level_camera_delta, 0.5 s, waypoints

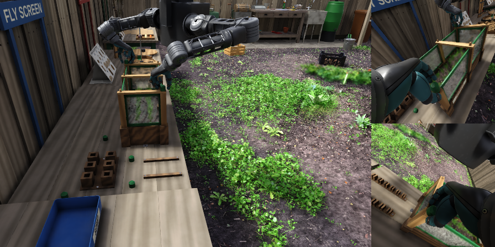R -370 445 1668, -1 100 -2, 99 1 16, 35, tips 15 20 124, 25 69 125, 5 71 125, -10 42 58. L -102 440 1199, 9 97 24, 93 1 -38, 39, tips 17 -19 124, 24 -73 126, 7 -73 125, -10 -42 57. Base. Camera 1481, 1 47 88, 100 -2 0

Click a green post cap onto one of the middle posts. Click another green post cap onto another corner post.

R480464475500506500510t500496500i499508500m500506500r500498507 L485470476498497500517t499509500i500491500m500490500r500502509 B500500500
